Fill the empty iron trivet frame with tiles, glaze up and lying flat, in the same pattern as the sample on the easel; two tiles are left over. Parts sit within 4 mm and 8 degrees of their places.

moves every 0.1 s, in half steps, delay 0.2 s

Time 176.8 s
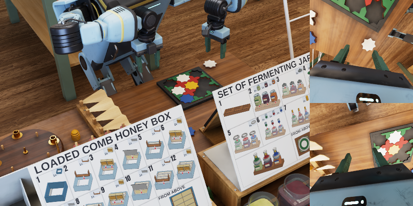C538 R478748628501600499587500550064e415686585 L545762668500600500430500572069e592705728

L492526512e501504503
L497514505e498500499
hold
hold
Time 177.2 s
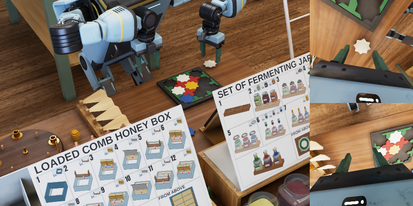C538 R478748628500600500587500549064e414686585 L542770672500600500428500570069e592709730

hold
hold
L500516500500498500500
L499534502
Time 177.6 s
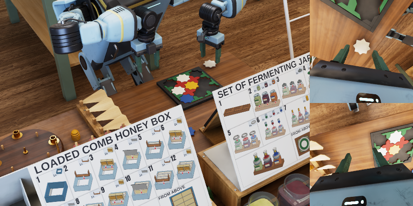C538 R478748628500600500587500549064e415685585 L542770672500600500429500570069e592709730

L499532502500498500500
L499520502
L500510500
hold
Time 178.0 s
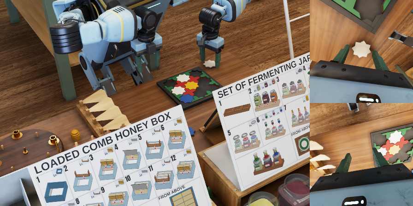C538 R478748628500600500587500549064e415685585 L542775672500600500427500569069e592712729

hold
L500498500500500500488
hold
L500500500
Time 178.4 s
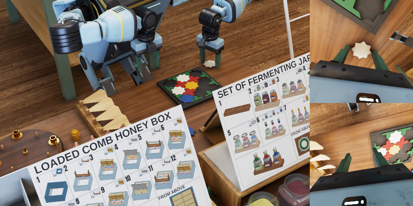C538 R478748628500600499587500549064e415685585 L542776672500600500427500569069e592713729

hold
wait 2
L500484500
L499466497
L493452477500506500500
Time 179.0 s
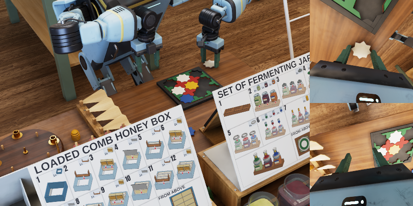C538 R478748628500600500587500549064e415685585 L542776672500600500427500569059e592712729

L486450451500512500500
L479468425500518500500e481478422
L474488410500522500500e474484410
L475498406500524500500
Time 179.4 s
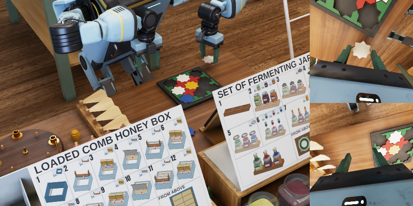C538 R478748628500600499587500549064e415685585 L540766665500600500432500573059e591708724

R500500500 L475500408500522500500
L479508425500518500500
L483512442498514499500
L492518469498508499500
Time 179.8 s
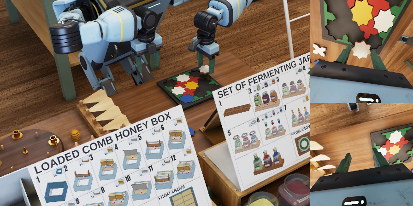C538 R478748628500600499587500549064e415685585 L534766645500600501445499584059e585707705

L496520491500504500500
R500500500 L500514500
hold
hold
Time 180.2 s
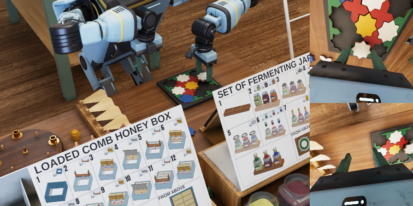C538 R478748628500600499587500549064e415685585 L532769639500600501450499587059e581709698

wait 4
L500502496
L502506494
L500508496
L499508497
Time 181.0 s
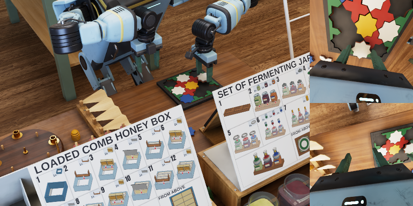C538 R478748628500600500587500549064e414685585 L532770639500600500450500586059e581709698

L500510500
L499510502
L499508502
L500502500
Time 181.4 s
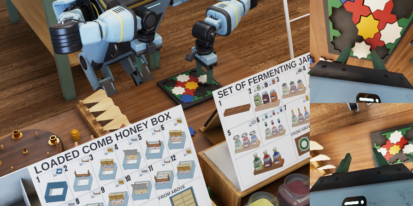C538 R478748628500600500587500549064e414685585 L532772638500600500450500586059e581711697

hold
hold
L500500500499500502505
hold
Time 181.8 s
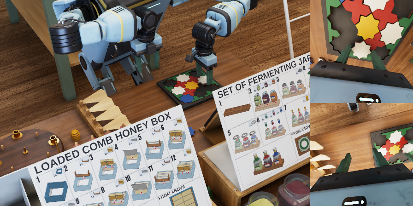C538 R478748628500600500587500549064e414685585 L532772638500600500450500586059e581711697

hold
L500500500
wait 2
L500480500
L500456500
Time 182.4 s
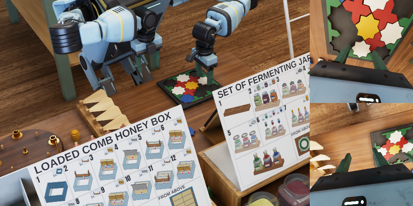C538 R478748628500600500587500549064e414685585 L532772638499600500450500586064e581711698

L500436500e501460503
L500432500
L500444500
L500464500
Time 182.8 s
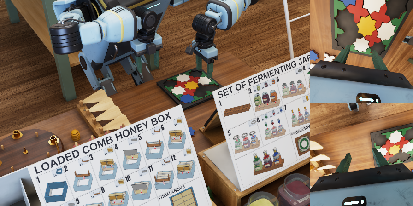C538 R478748628500600500587500549064e414686585 L532762638499600500450500587064e581707698

L501482498
hold
hold
hold
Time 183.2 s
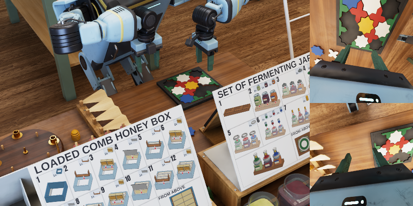C538 R478748628500600499587500549064e414686585 L532755638499600500450500587064e581702698

B501498498
B504493492
B507485483
L498502496501500498500 B511478474
B514472467
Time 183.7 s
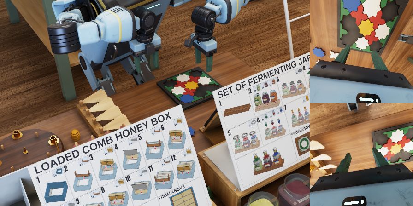C538 R476748626500600499588500548064e413686584 L531755635499600500451500587064e580702696

B515469464
B516468462
B516468463
B514471466
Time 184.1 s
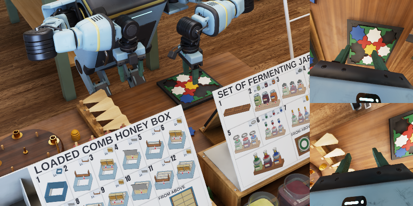C538 R460748611500600499592500539064e395686577 L515756615500600500460500592064e572702672

B512476471
B509482478
B505489487
B503496494
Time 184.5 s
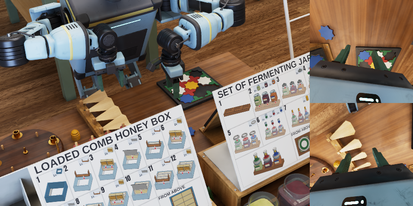C538 R443748598500600500595500530064e374686570 L498755596500600500470500595064e560702647

B507500490
B514500483
B514499482
B508499491
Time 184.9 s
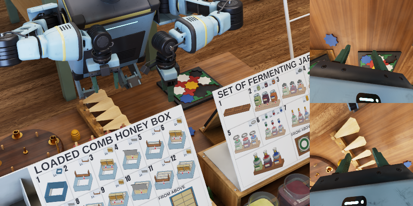C538 R439748595500600499596500527064e368686569 L495755592500600500473500596064e556702639

L498498503
R499496509500500500500
hold
hold
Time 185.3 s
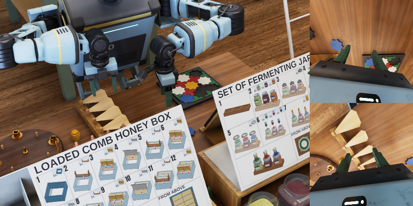C538 R438748592500600500597500524064e365686567 L493755587500600500475500597064e556702631

hold
hold
hold
hold
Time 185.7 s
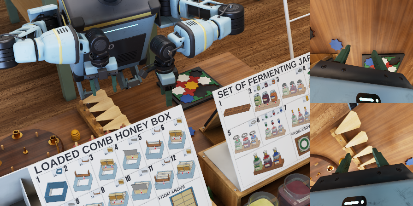C538 R438748592500600500597500524064e365686568 L493755587500600500475500597064e556702632

L520502506500500500505
L542504512500498500500
L569506522499496502500
L589508528501496503500
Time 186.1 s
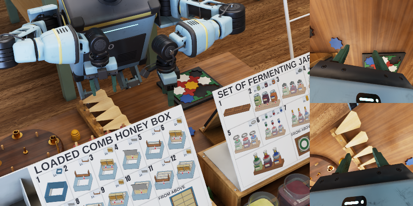C538 R438748592500600500597500524064e365686568 L496756588500600500475500597069e557702633

L600510533501494503500e560510581
L602510534499494502500e556504588
L604508533499494502500
L604508533
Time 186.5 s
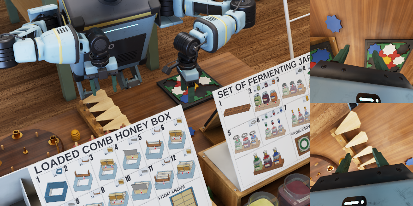C538 R438748592500600500597500524064e365686568 L516758594498600500471500596069e569705647

L604510533502496501500
L604510533499494502500
L604510533499494502500
L604510533500494500500e514502571
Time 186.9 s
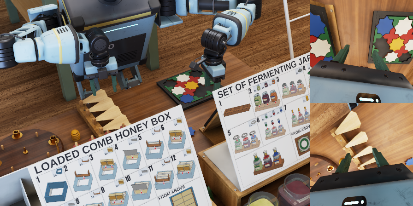C538 R438748592500600500597500524064e365686568 L539759601496600499468500595069e578707666

L604510533502494501500e510500566
L603508532499494502500e507504564
L605510529499494502500e504506553
L605510517499494502500
